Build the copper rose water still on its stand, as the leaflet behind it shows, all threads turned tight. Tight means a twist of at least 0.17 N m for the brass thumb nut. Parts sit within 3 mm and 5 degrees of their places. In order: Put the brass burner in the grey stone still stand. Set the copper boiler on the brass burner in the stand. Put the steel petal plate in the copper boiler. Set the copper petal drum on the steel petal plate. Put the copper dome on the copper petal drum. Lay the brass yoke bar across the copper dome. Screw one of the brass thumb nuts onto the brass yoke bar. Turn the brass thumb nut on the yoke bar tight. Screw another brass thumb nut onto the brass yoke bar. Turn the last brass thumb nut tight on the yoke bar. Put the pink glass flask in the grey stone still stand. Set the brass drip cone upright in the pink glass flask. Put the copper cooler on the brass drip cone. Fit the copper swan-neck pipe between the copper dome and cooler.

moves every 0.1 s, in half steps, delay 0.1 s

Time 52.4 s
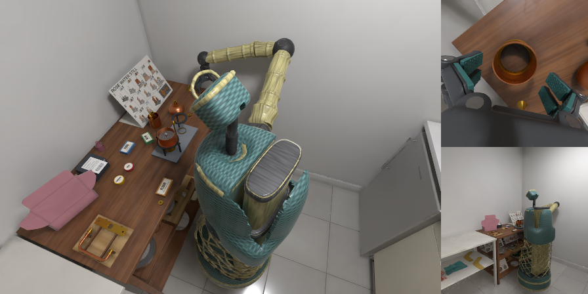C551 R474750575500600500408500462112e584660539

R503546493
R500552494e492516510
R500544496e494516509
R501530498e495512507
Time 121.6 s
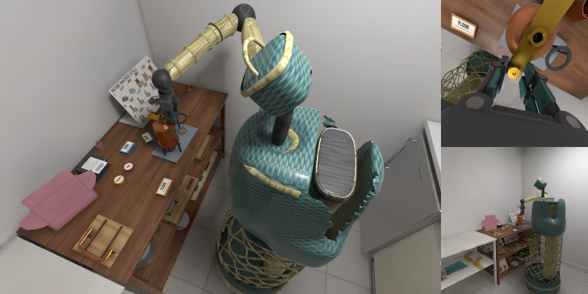C551 R438701452500600500495500600032e526616528

R499500497500462500500
hold
R500500500500500500500
R501500498500500500468
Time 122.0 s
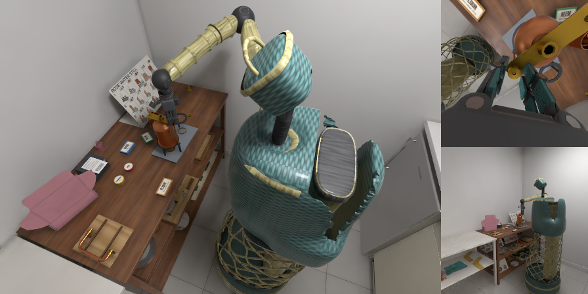C551 R438701452500600500478500598032e526618529

R501500498
hold
hold
R498500499500524500500
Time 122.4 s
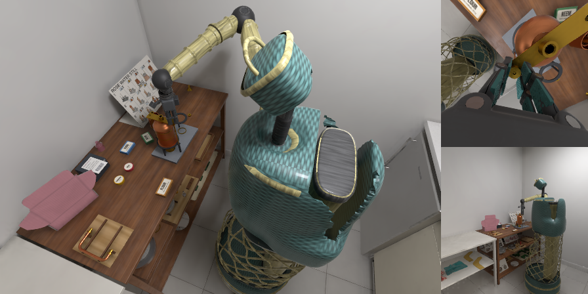C551 R438701452500600500478500597021e526618529

R498500499500566500500
R498500499502596501500e503480493
R498500499502604501500
R498500499502606501500
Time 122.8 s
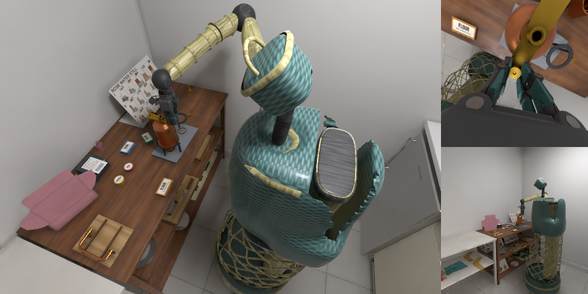C551 R438701452500600500528500596021e526615528

R498500499502606501500e502468484
R498500499502606501500
R498500499502606501500e500468483
R498500499503606499500
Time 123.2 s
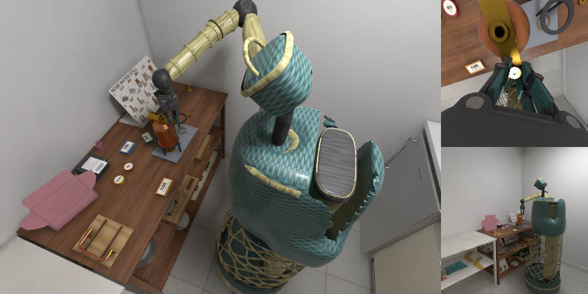C551 R438701452500600499588500548021e527609525

R498500499503606499500e497464480
R498500499503606499500
R498500499503606499500e497462475
R498500499501606498500
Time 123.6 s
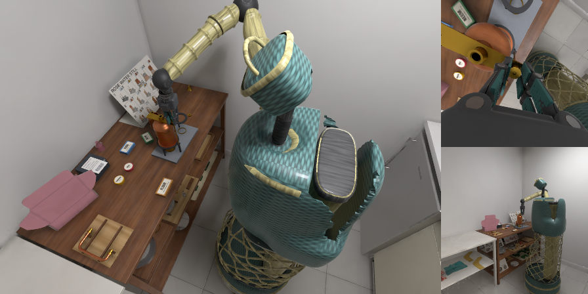C551 R438701452500600500596500471021e527601521

R498500499500606500500e499458470
R498500499503606499500
R498500499503604499500e497454464
R498500499502604501500
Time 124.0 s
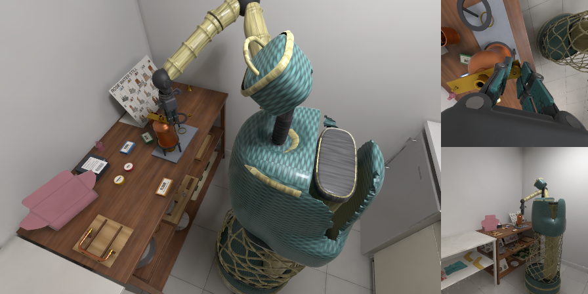C551 R438701452500600500537500407021e527590512

R498500499502606501500e496450455
R500500500502606501500
R498500499503604499500e494444444
R498500499503606499500
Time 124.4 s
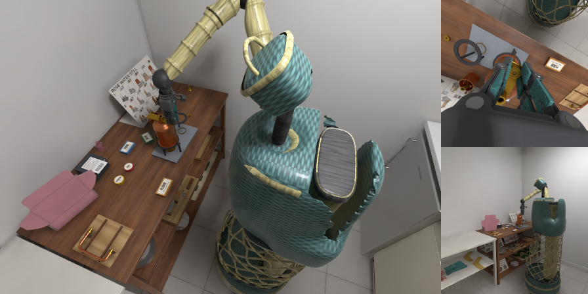C551 R438701452500600499460499408021e526579502

R498500499503606499500e489442431
R500500500503606499500
R500500500503604499500e484442421
R500500500503604499500
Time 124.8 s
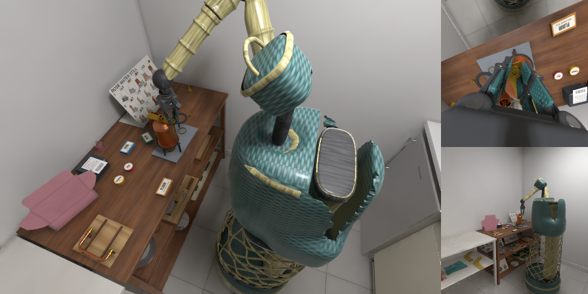C551 R438701452500600499411499455021e525570491

R500500500503604499500e479448408
R500500500503604499500
R500502500503604499500e476458400
R500502500503606499500
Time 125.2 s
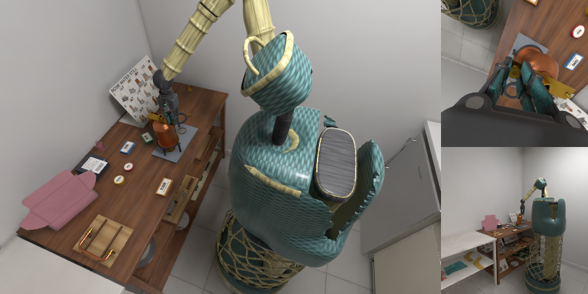C551 R438701452499600499405499531021e521559473

R500502500501606498500e472468398
R498500499501580496500
R500500500503540497500
hold
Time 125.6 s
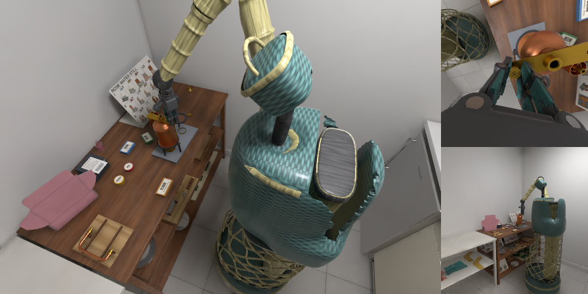C551 R438701452500600500444500583021e516552454

R500500500500500500500
hold
hold
R500500500500498500511
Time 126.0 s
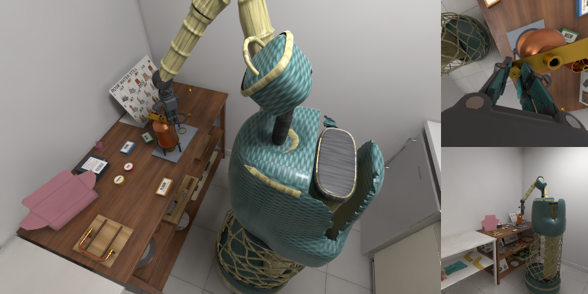C551 R438701452500600500446500584021e516552451

Re501502507
hold
hold
R499500497500478500500
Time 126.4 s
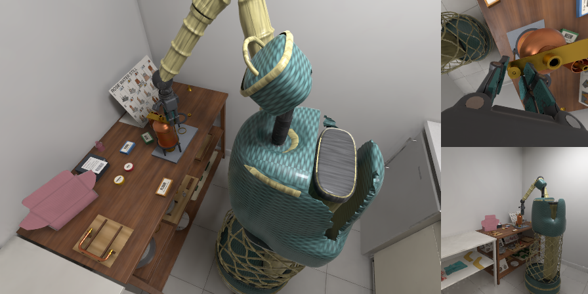C551 R438701452500600500445500584032e516552452

R499500497500436500500e515516560
R500500500500406500500
R501500503500396500500e524536600
R502500501498394499500
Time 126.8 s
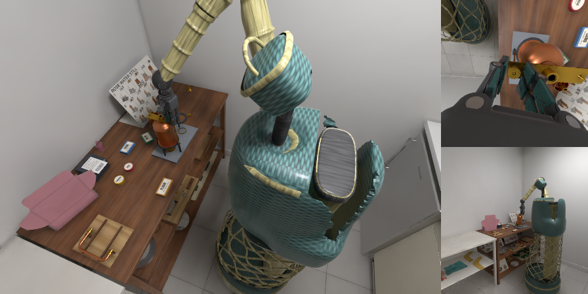C551 R438701452500600500407500537032e520557468

R501500498498394499500
R498500499500396500500e516548588
R498500499500396500500
R500500500498396499500e514556583
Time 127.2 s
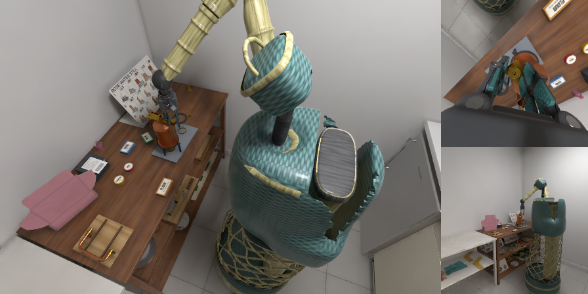C551 R438701452500600500408500460032e524568487

R501500498498396499500e511558580
R501500498500396500500
R500500500500396500500e507556563
R501500498498396499500
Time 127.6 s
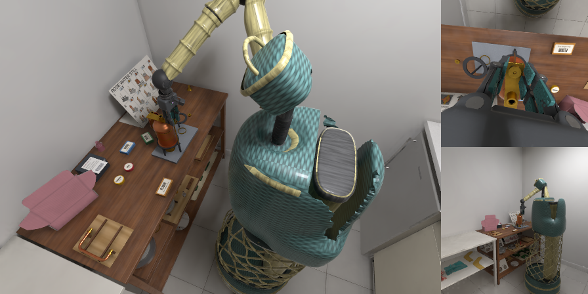C551 R438701452500600500454500411032e525576499

R500500500498396499500e504556553
R500500500500394500500
R499500497500396500500e503550542
R500500496500396500500
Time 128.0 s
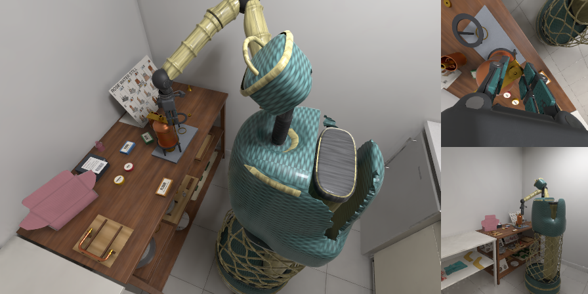C551 R438701452500600500540500408032e527591513

R501500498498396499500e501546535
R500500500498396499500
R498500499500394500500e499542530
R499500497500418500500
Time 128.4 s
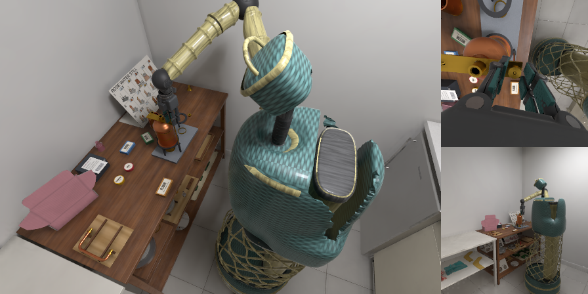C551 R438701452500600500589500455032e527598518

R501500498500462500500
hold
R501500498
R500500500500500500468
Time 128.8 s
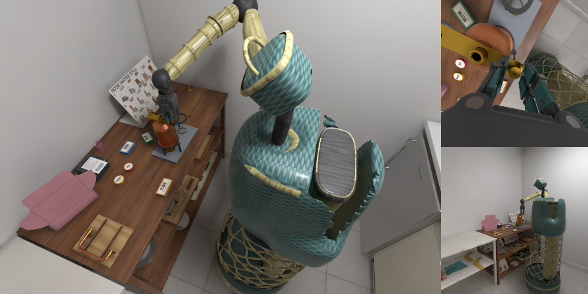C551 R438701452500600500598500480032e527602521

hold
hold
hold
R499500497500524500500
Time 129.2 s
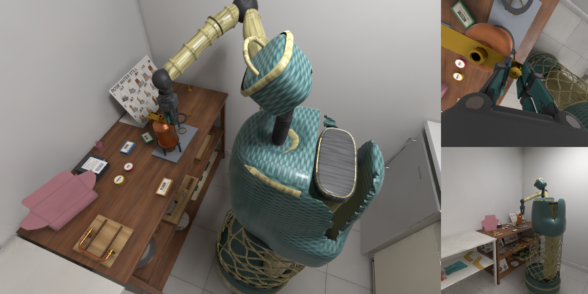C551 R438701452500600500598500480021e527602521

R499500497500566500500
R499500497500594500500e502468479
R499500497500604500500
R498500499500604500500e499460470
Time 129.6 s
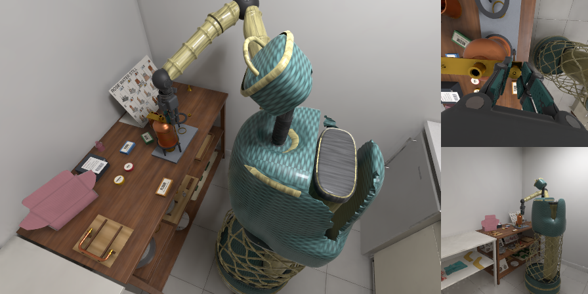C551 R438701452500600500576500435021e527598518

R498500499502606501500e498456467
R498500499502604501500
R498500499503604499500e496450457
R498500499503606499500
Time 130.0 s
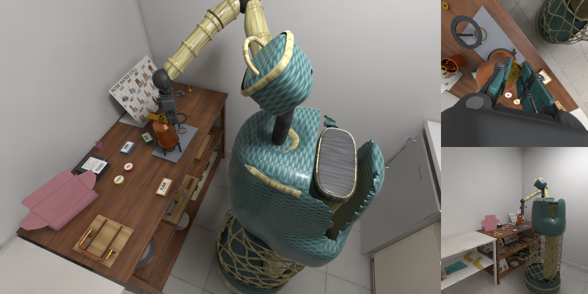C551 R438701452500600499508499400021e527588511

R498500499502606501500e494444444
R498500499502604501500
R498500499503604499500e490442434
R498500499503604499500
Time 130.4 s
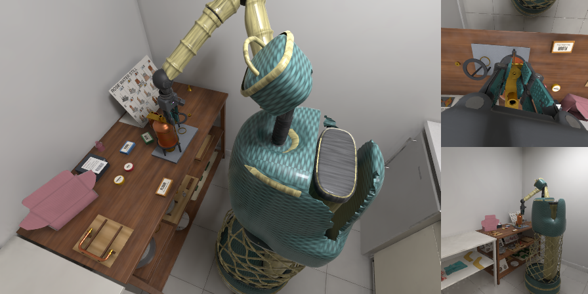C551 R438701452500600499435499424021e526577500

R498500499503604499500e488442422
R498500499503606499500
R500500500503606499500e482446411
R500500500503606499500
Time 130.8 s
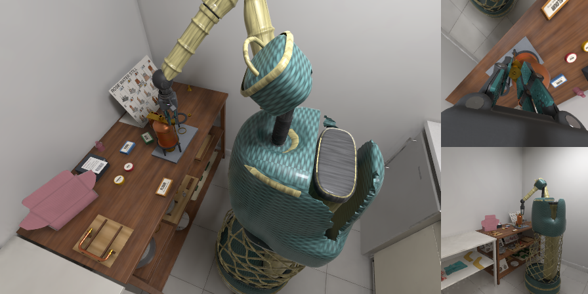C551 R438701452500600500400500501022e522563480

R500500500502608501500e481454402
R500498500502606501500
R500498500503608499500e476464398
R500498500503586499500
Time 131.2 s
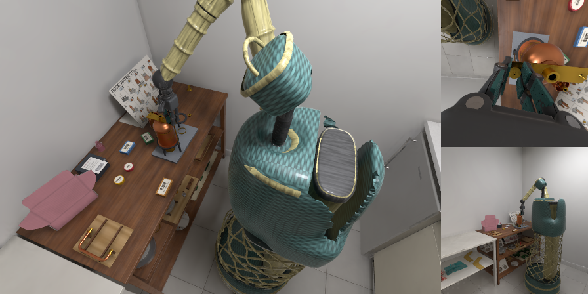C551 R438701452500600499423500563021e519556465

R500498500500544500500
R500498500500516500500
R500498500
hold
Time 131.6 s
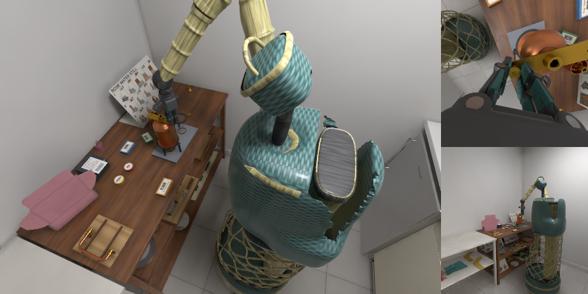C551 R438701452500600500444500583021e517553455

R500498500500502500518
hold
hold
hold
